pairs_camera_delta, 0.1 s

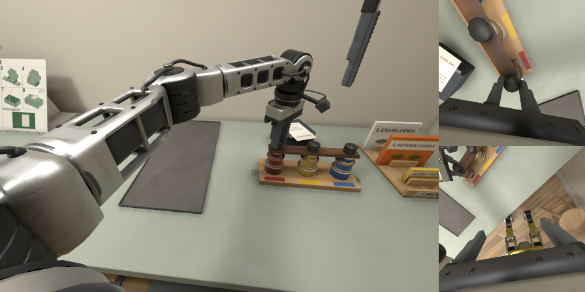R 204 -64 208, 0 82 57, 80 35 -49, 110. L 171 -14 578, 0 82 58, -73 40 -56, 31. Base. Head 37 35. Camera 448, 0 -82 -57

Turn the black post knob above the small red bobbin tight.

R: position x=+0 y=+0 z=+0 | L: position x=+1 y=+1 z=-1 rotation rx=-0.5 ry=+22.7 rz=+16.0 grip=-9 | base forward=+0 left=+0 turn_left=+0.0 | head pan=+0.1 tilt=+0.0
